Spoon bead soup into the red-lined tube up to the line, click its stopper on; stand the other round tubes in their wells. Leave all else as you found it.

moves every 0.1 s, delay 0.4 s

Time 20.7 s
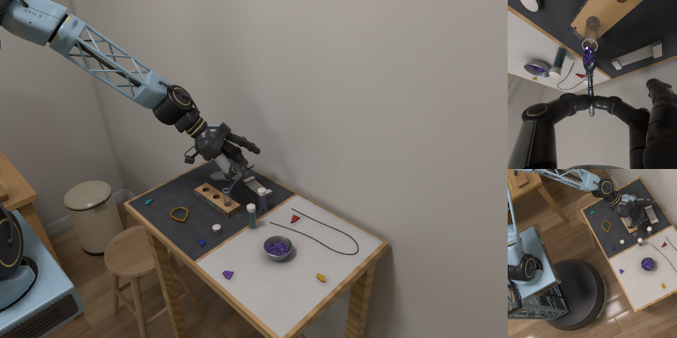C534 R485655484567574491508504600000t500486658i530601674m500509660r470600674e356528463

R494497499500500489500e457551522
R496498500500500492500e471536514
R498499499e485521508
Re493511504
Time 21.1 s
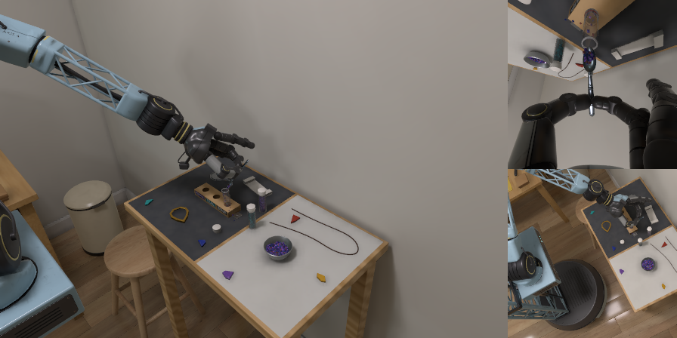C534 R482652484580560492509501600000t500486658i530601674m500509660r470600674e333545475

hold
hold
hold
hold
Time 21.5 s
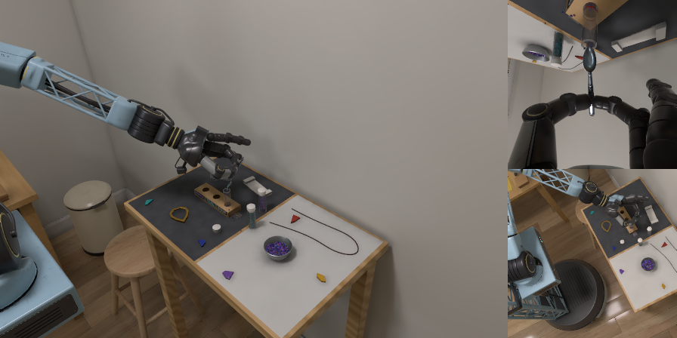C534 R480651483586550493509499600000t500487659i530601674m500509660r470600674e320559480

hold
hold
hold
hold
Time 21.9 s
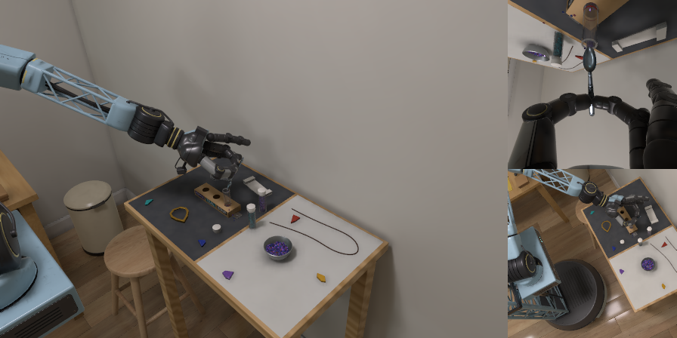C534 R480651483586550493509499600000t500487659i530601674m500509660r470600674e320560481

hold
R502499500500500502500
R503497500500500505500
R506495499499500508500
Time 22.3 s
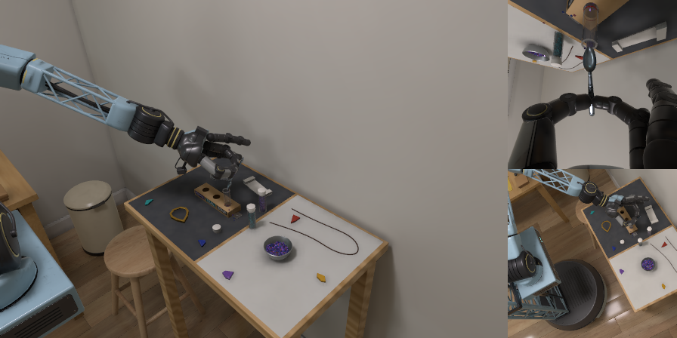C534 R480651483586550493509499600000t500487659i530601674m500509660r470600674e320560481

R506495499499500510500
R509493496500501510500
R516488486501503508500
R523484472501505505500
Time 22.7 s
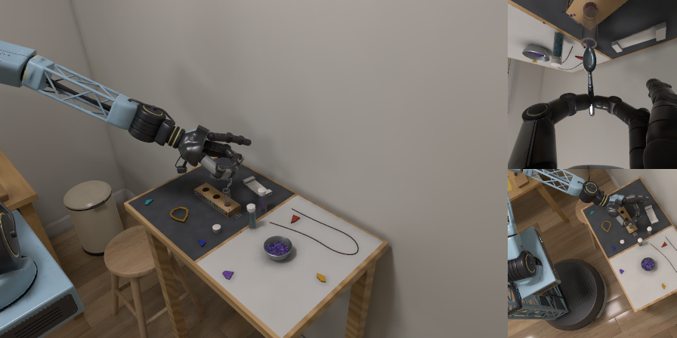C534 R481650484585552492509500600000t500487659i530601674m500509660r470600674e323556479

R529484461500507503500
R533486455500508501500
R535492453501509500500
R535498452501509500500
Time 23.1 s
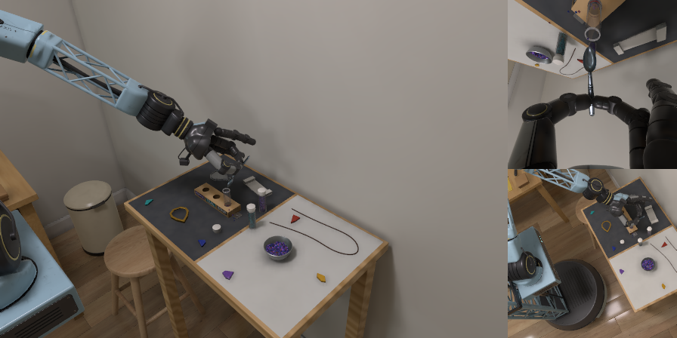C534 R484648482578562491510502599000t500487659i530601674m500509660r470600674e339537470

R535504452501509500500
R534511453501509500500
R531522455500508500500
R528531460500507500500
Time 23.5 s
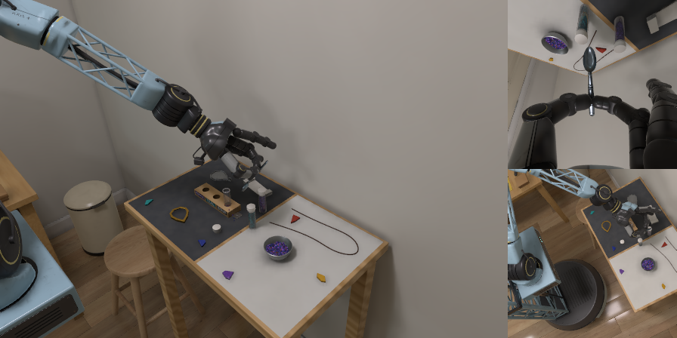C534 R498642465575564483521502598000t500487659i530601674m500509660r470600674e353530466

R523537466500506500500
R519536473501505500500
R513528482501503500500
R508517489
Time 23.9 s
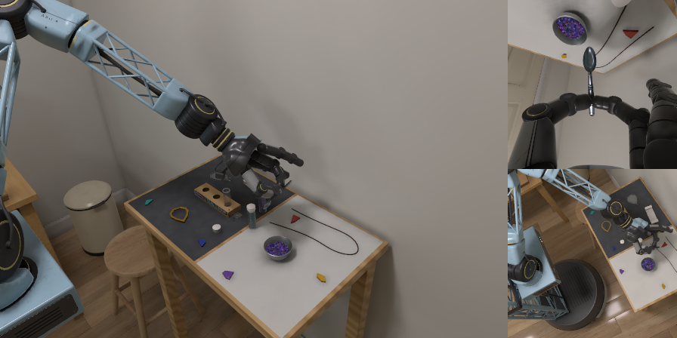C534 R512647447572564475532501595000t500487659i530601674m500509660r470600674e369533469

R503508495500501500500
hold
hold
hold
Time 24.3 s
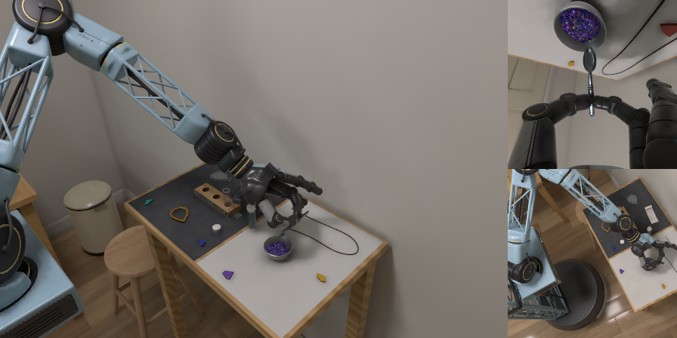C534 R520660435570565470539500592000t500487659i530601674m500509660r470600674e383545478

hold
R499505500
R499510500
R499516501
R500518501500499501500
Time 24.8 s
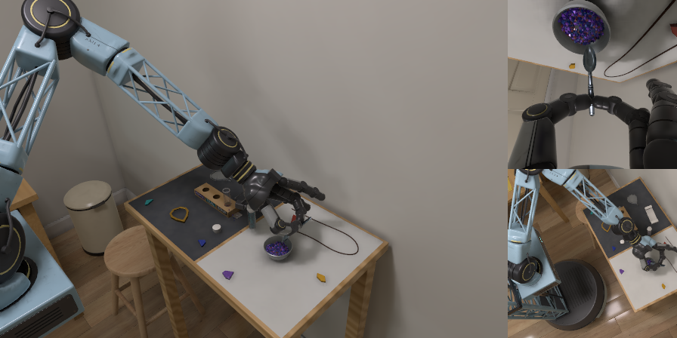C534 R521662434570565469540500592000t500487659i530601674m500509660r470600674e384547479

R500517500501499504500
R502511499502500508500
R503507499504500510500
R503506498504500512500
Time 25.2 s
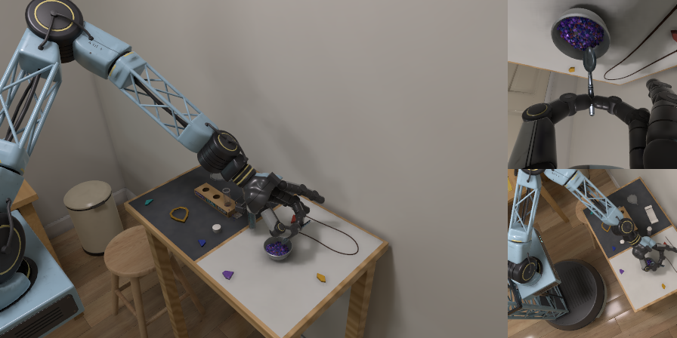C534 R521666434570565469540500592000t500487659i530601674m500509660r470600674e385550481

R502506499504500512500
R502505499504500512500e539466444
R502506500505500512500e536473448
R501506500505500513500e534479451
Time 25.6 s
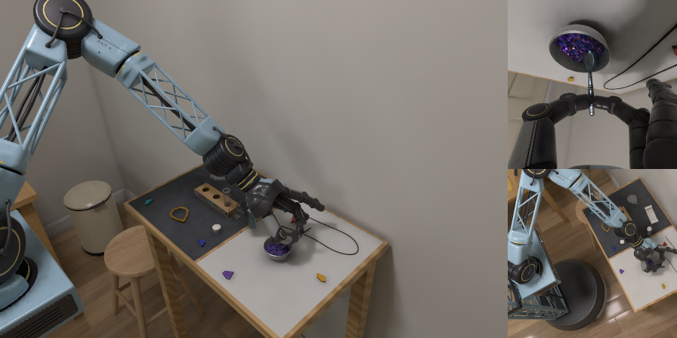C534 R521671434564571471540502592000t500487659i530601674m500509660r470600674e394545474

R501507499505500513500e532484454
R499507500505500513500e531488456
R498508500505500514500e530492458
R498507500505500515500e530496460
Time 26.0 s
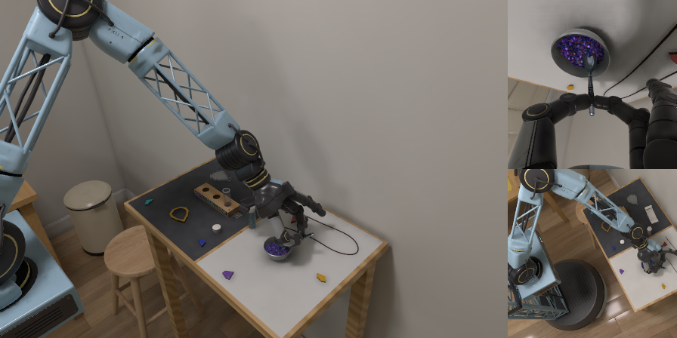C534 R521674434552581474539505592000t500487659i530601674m500509660r470600674e409532455

R499507500506500517500e531500463
R501505500507500518500e532504467
R503505499507501520500e534509467
R504503498507501520500e535513467
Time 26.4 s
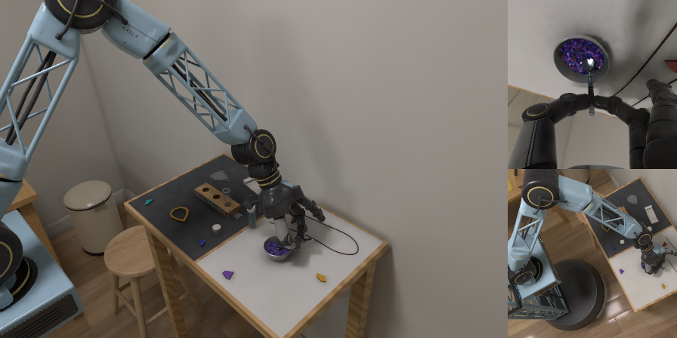C534 R521677435537590478538507592000t500487659i530601674m500509660r470600674e421527439

R505501498507500520500e535516469
R505500498507500520500
R504500499507500521500
R504499498507501521500
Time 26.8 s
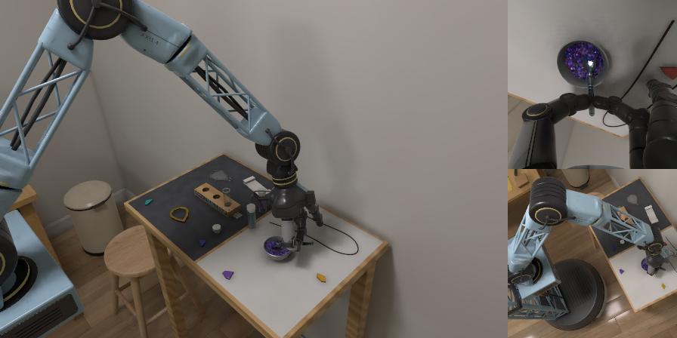C534 R521679435515598484536509593000t500487659i530601674m500509660r470600674e433528427

R503497499507501520500
R501495500506501518500
R500493501505500515500
R496485507503499509500
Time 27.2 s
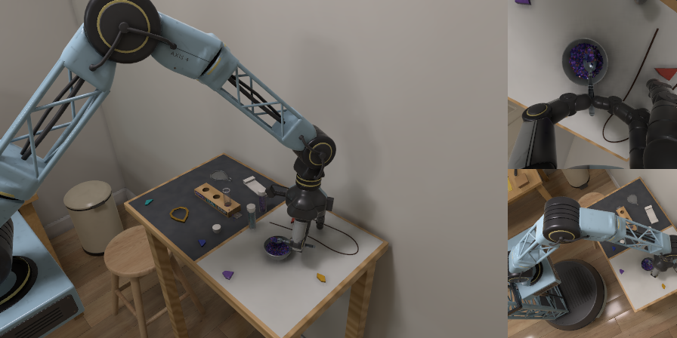C534 R522678434488599492533512594000t500487659i530601674m500509660r470600674e446535417

R492474513501497502500
R486463524499495496500
R482457530498493492500
R478461537498492488500
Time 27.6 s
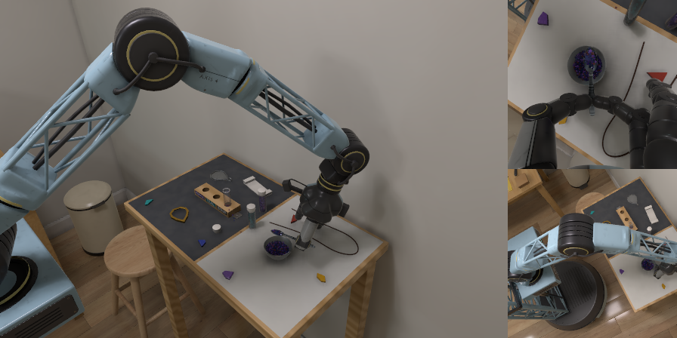C534 R522676435465594499530512595000t500487659i530601674m500510661r470600674e456544411

R474468542497491486500
R470478547497490485500
R469486549496489484500
R468498549496489484500
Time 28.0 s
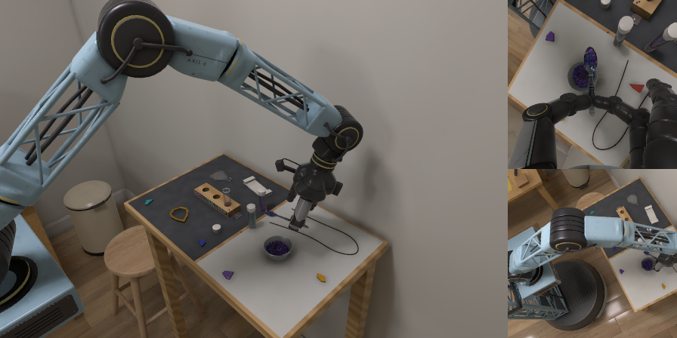C534 R517663442467594497525512596000t500487659i530600674m500510661r470600674e448536413

R468510548497489484500
R471519543497491484500
R476520538498493484500
R482513531499496485500
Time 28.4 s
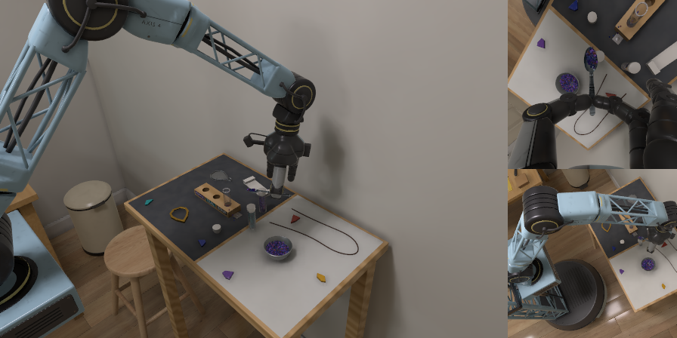C534 R506653460488599491514511598000t500487658i530601674m500510662r470600674e429523420

R488505523500498486500m500495497
R494499514501499489500
R496497509501499492500
R498499505
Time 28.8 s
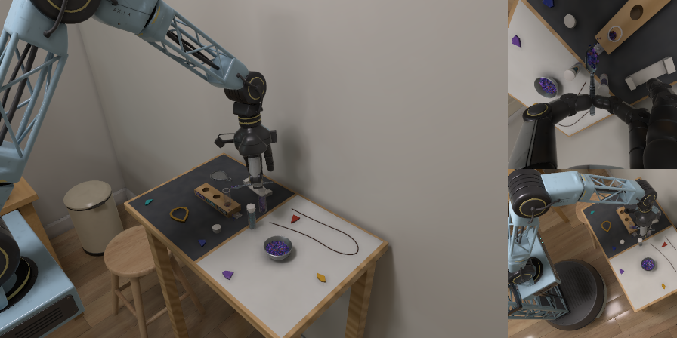C534 R495659477511598487504513599000t500488658i530601674m500510662r470600674e416519430

R500500502500500498500
hold
hold
hold
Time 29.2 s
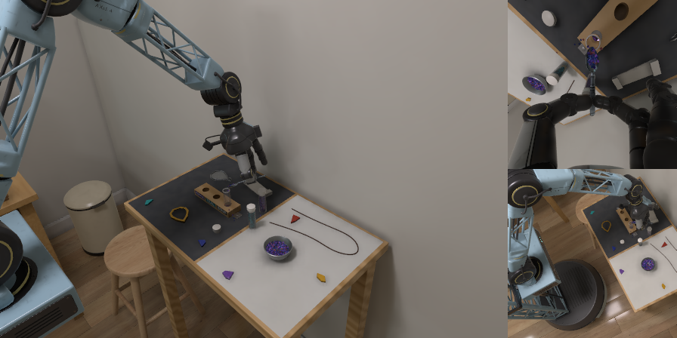C534 R491660484527596489504511599000t500488658i530601674m500510662r470600674e407518435

hold
hold
Rt500503498m500494496
hold
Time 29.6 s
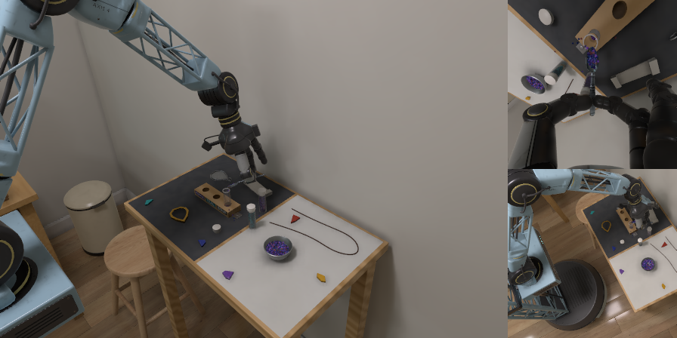C534 R491660484528595489504511599000t500488658i530601674m500510662r470600674e406518436

hold
R500500500501500500500
R500500499503499500500
R499500498507498500500
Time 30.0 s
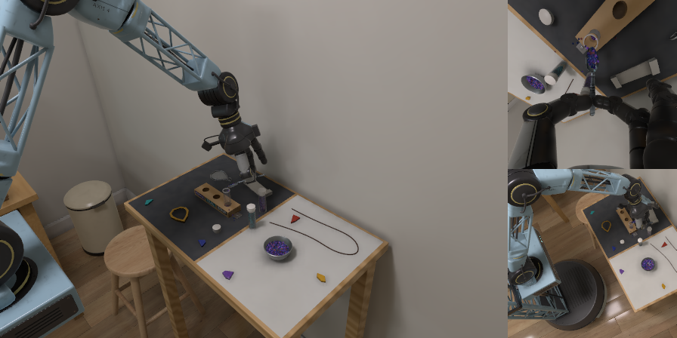C534 R491660484528595489504511599000t500488658i530601674m500510662r470600674e406518436

R499500497510496501500
R499500497514495501500
R499500497516495501500e507489470
R499500497516495501500
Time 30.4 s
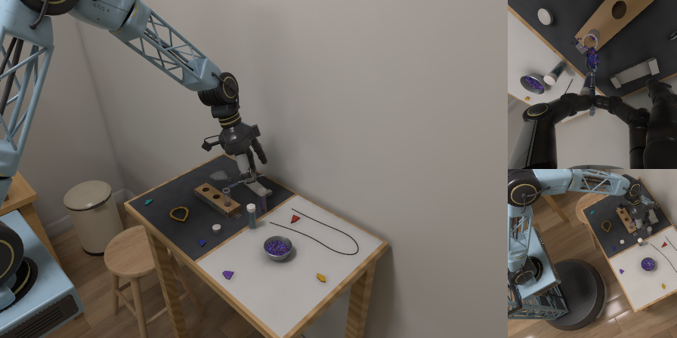C534 R491660484528595490504509600000t500488658i530601674m500510662r470600674e406517435

R499500498514495501500e510493471
R501501498513496501500
R500500499512496500500t500502499m500494495e513497471
R500499498511497500500
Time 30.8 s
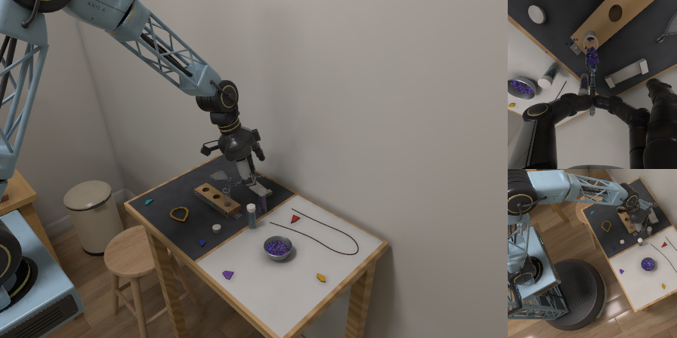C534 R491660484527596508498493600000t500488658i530600674m500510662r470600674e408514426

R499500498509497500500
R499499498508497499500e512499474
R497497499506498494500
R495494500504499490500
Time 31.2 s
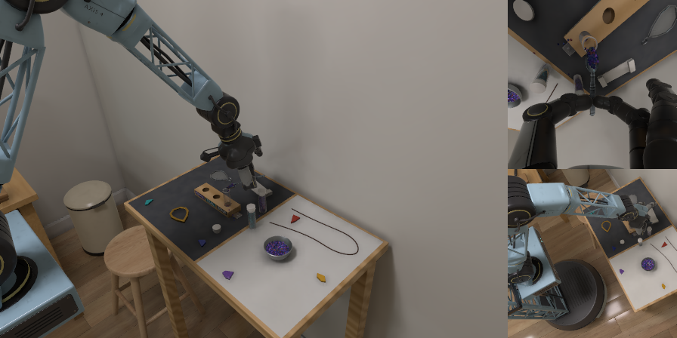C534 R491660484525593526492475597000t500488658i530600674m500510662r470600674e413512415

R493494500502499488500
R493494500501500488500
R493495500500500487500
R493494501500500487500
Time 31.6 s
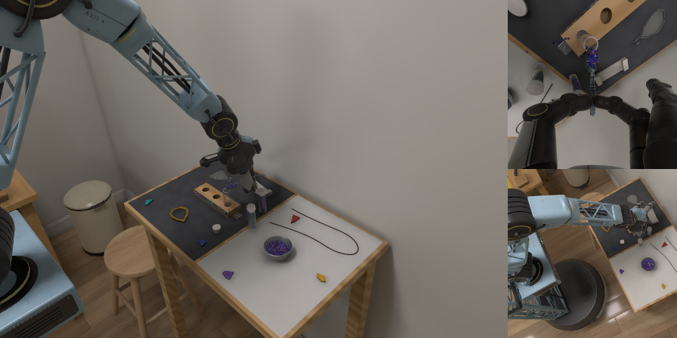C534 R491660483527589536488466593000t500488657i530600674m500511661r470600674e417511406

R493494500500500487500
R493494499501500486500
R491494499501500485500
R490493499500500483500
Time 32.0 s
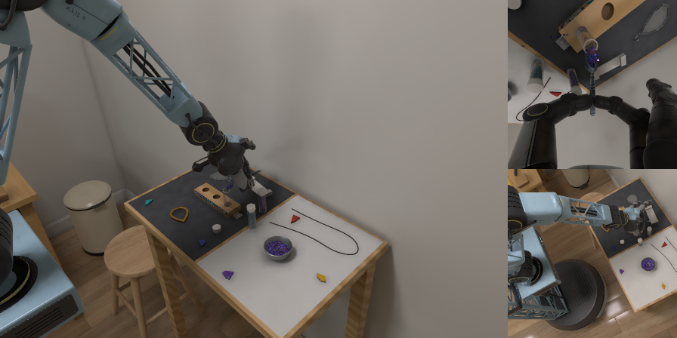C534 R488657483541583539482466592000t500488657i530600674m500511661r470600674e410508408

R489493500500501482500
R489494500500501481500
R490495499501500483500
R492496499500500486500t500501500m500492495
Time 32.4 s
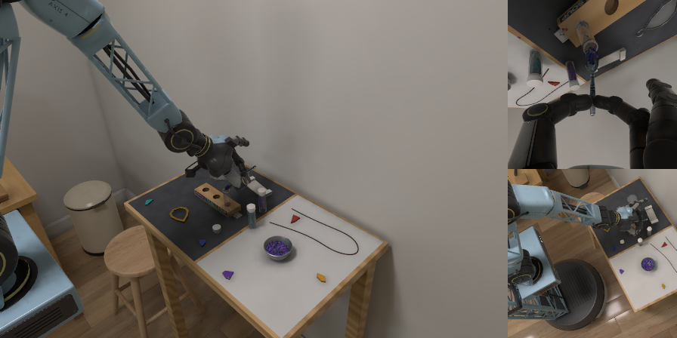C534 R486655483556573540475468592000t500488657i530600674m500511661r470600674e402507413

R494497500500500490500
R495499500500500494500
hold
hold
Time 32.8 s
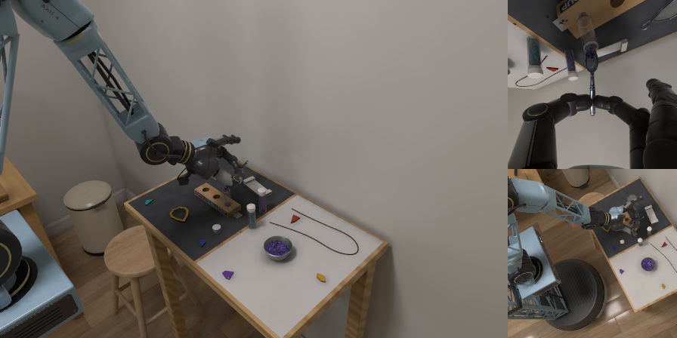C534 R482652483571557541468474591000t500488658i530600674m500511661r470600674e398508420

hold
hold
hold
hold
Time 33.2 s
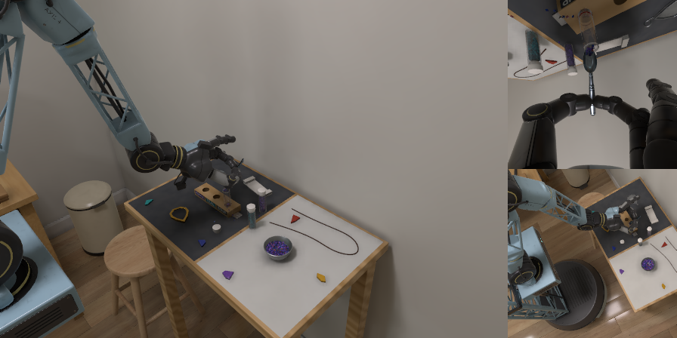C534 R480651482576550541466477591000t500487658i530600674m500510661r470600674e398509423

hold
hold
hold
hold
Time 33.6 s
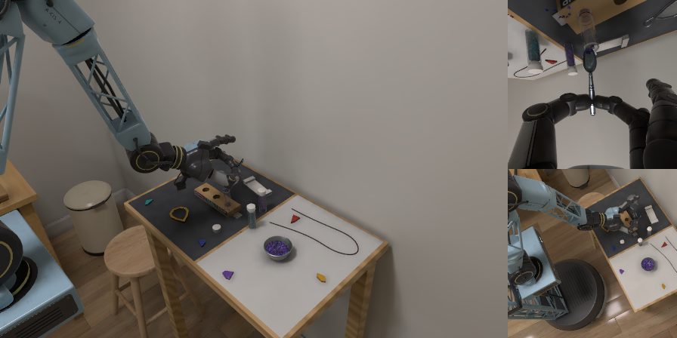C534 R480651482576550541466477591000t500487658i530600674m500510661r470600674e398509423

hold
hold
hold
hold
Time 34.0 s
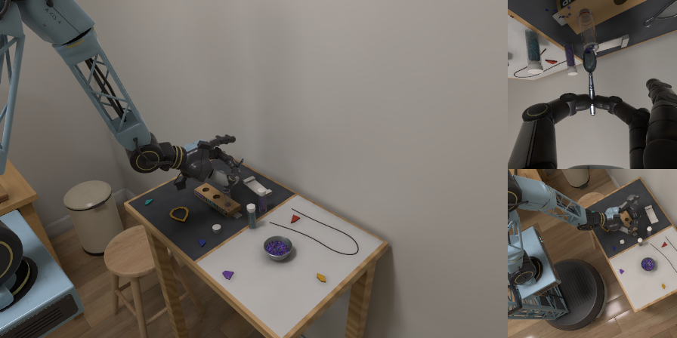C534 R480651482576550541466477591000t500487658i530600674m500510661r470600674e398509423

hold
R502499501500500502500
R504498502500500504500
R507496503500500508500
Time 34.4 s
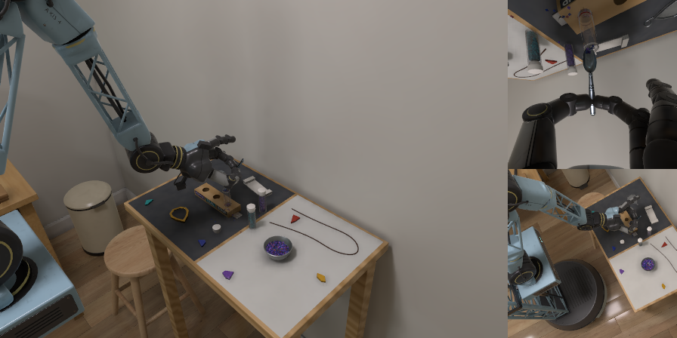C534 R480651482576550541466477591000t500487658i530600674m500510661r470600674e398509423

R509496503499501512500
R513496500499501516500
R516497494499502518500
R521500482498505519500
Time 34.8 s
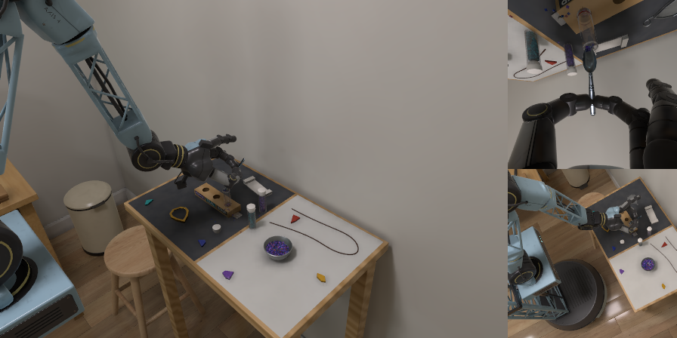C534 R481650483575552541467476591000t500487658i530600674m500510661r470600674e398508422

R526504472496508518500
R529507466496510517500
R530509465495510516500
R530508464495510516500
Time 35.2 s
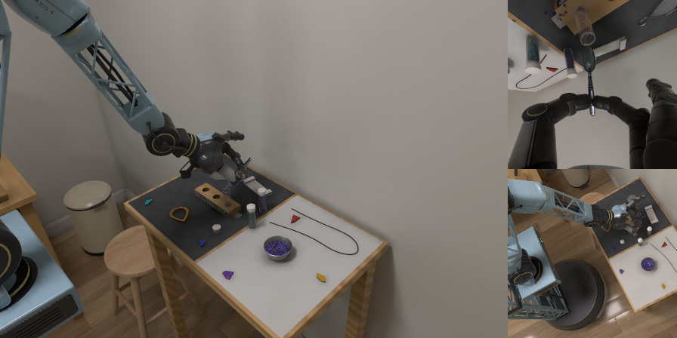C534 R485650483565566539473472592000t500486659i530600674m500509660r470600674e397506415

R528508465495510516500
R528509463496511516500
R527510462495511516500t500503498m500495497
R526512462495511516500
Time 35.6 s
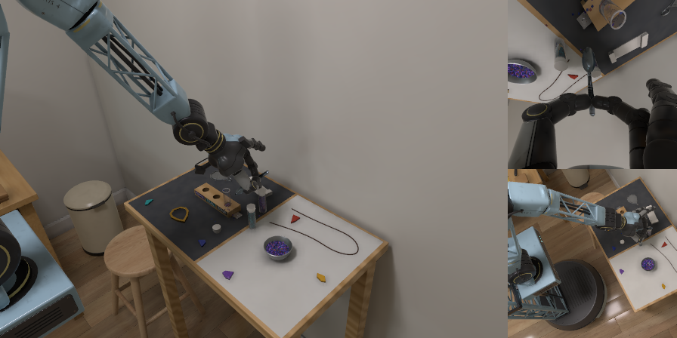C534 R496652470551581528491473596000t500486659i530600674m500509660r470600674e399506415

R525515463495510516500e532523520
R525520462495510516500
R524524463495510516500
R522526465496510515500
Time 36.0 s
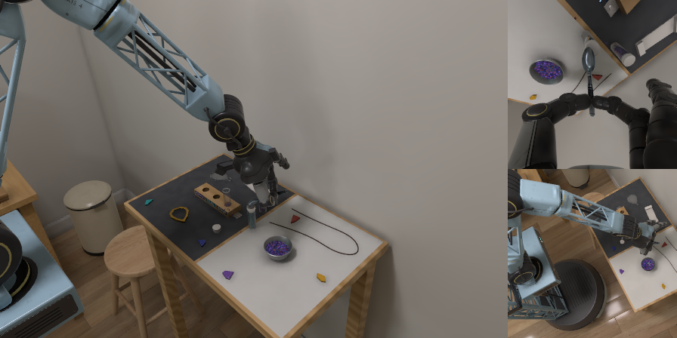C534 R507656456535592516510479597000t500486659i530600674m500509660r470600674e405511422

R519525468497509514500
R514520476497506510500
R508513485498504506500
R503506494
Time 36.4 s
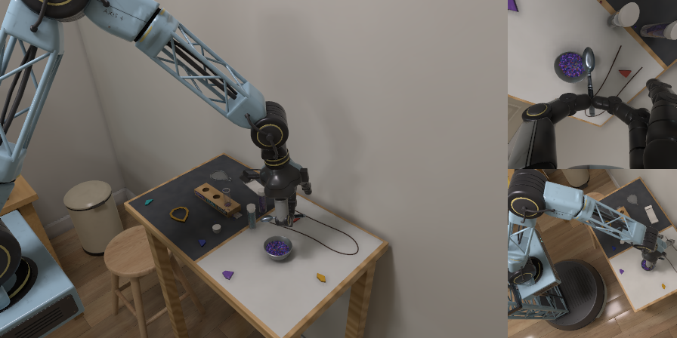C534 R517664441515599505527491596000t500486659i530600674m500509660r470600674e419521429

hold
R500500499500500500500
R499500500
hold
